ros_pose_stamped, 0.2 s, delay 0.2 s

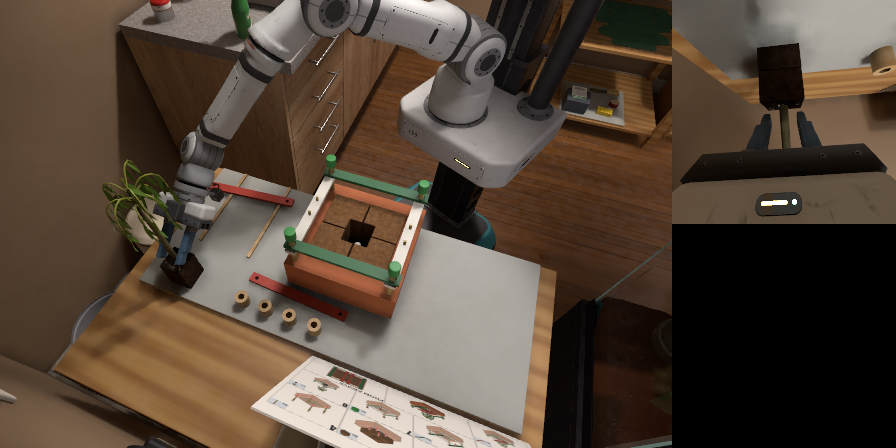R 825 -149 107, 75 33 -57, -40 92 0, 36. Camera 857 387 797, -39 -42 -82, -72 70 -1
pose: {position: {x: 0.8254, y: -0.1494, z: 0.1069}, orientation: {x: -0.182, y: 0.868, z: 0.096, w: 0.452}}
gripper: {position: 0.0361}

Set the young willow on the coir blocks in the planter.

pose: {position: {x: 0.8246, y: -0.1498, z: 0.1073}, orientation: {x: -0.182, y: 0.868, z: 0.096, w: 0.452}}
gripper: {position: 0.0001}
